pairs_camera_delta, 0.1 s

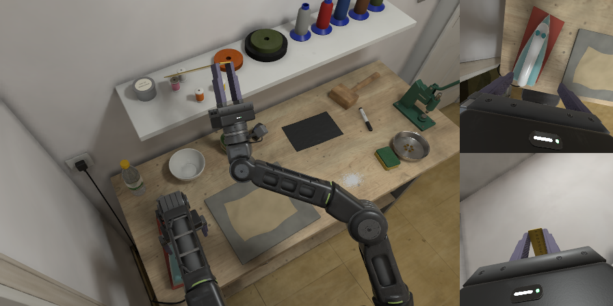R -18 -214 831, -20 -97 -14, 79 -24 57, 33. L -134 278 1046, 2 55 83, 88 -41 25, 110. Camera 2089, -2 -55 -83

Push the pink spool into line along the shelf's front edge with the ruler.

R: position x=+3 y=+13 z=-7 rotation rx=+0.1 ry=-0.1 rz=+0.0 grip=-33 | L: position x=+0 y=+0 z=+0 rotation rx=+0.1 ry=-0.1 rz=+0.0
